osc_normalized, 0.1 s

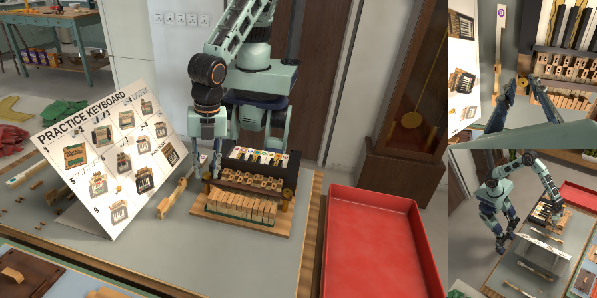R 573 26 107, 1 -4 -100, -42 91 -4, 34. Base. Camera 1150 294 579, -79 -30 -54, -35 94 0

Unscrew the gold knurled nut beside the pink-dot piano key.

[-0.002, 0.001, 0.002, 0.002, -0.001, -0.008, 0.84, 0.000, 0.000, 0.000]
